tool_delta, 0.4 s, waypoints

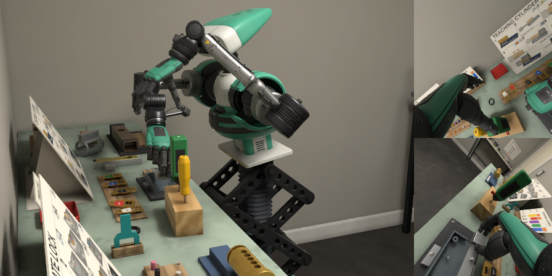R -143 498 1461, -9 99 -4, 31 -1 -95, 24, tips 15 26 124, 24 65 126, 6 65 125, -11 43 55, -22 42 51. L -135 274 1338, 0 100 0, 94 0 34, 96, tips 15 12 123, 21 -106 124, 4 -106 125, -13 -107 122, -28 -104 102. Base. Camera 577, 0 26 97, 100 1 0

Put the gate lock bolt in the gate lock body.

R501499505503499500485t503528490i498485495m499489496r500500500l501500500 L500500500 B500500500
